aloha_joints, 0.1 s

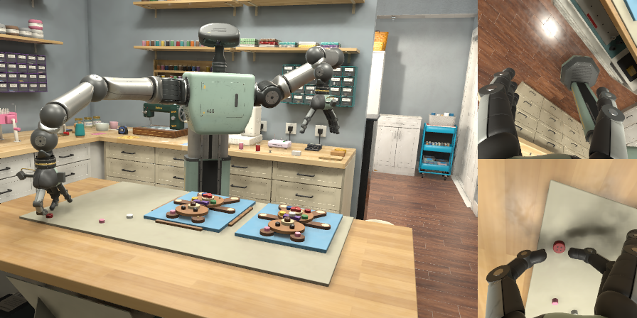R joints 99 62 -127 49 -69 22 -80, 504 -671 887, 1 0 -100, -94 34 -1, 31, tips 0 -25 129, 23 102 129, 0 24 130, -23 103 129. L joints 167 60 -145 130 -84 34 -125, 373 349 1134, 0 0 -100, 0 -100 0, 126, tips 0 76 145, 23 -74 147, 0 -74 147, -23 -74 147. Torso joints 747. Base. Camera 1846 -493 1324, -93 31 -19, 31 95 4
[2.909, 1.051, -2.531, 2.276, -1.465, 0.593, -2.184, 1.00, 0.000, 0.076, 0.145, 0.023, -0.074, 0.147, 0.000, -0.074, 0.147, -0.023, -0.074, 0.147, 1.723, 1.085, -2.210, 0.858, -1.206, 0.385, -1.399, 0.25, 0.000, -0.025, 0.129, 0.023, 0.102, 0.129, 0.000, 0.024, 0.130, -0.023, 0.103, 0.129, 0.747, 0.000, 0.000, 0.000]

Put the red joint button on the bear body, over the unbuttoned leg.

[2.909, 1.051, -2.531, 2.276, -1.465, 0.593, -2.183, 1.00, 0.000, 0.076, 0.145, 0.023, -0.074, 0.147, 0.000, -0.074, 0.147, -0.023, -0.074, 0.147, 1.710, 1.095, -2.203, 0.879, -1.191, 0.374, -1.392, 0.24, 0.000, -0.025, 0.130, 0.023, 0.102, 0.129, 0.000, 0.024, 0.130, -0.023, 0.102, 0.129, 0.747, 0.000, 0.000, 0.000]
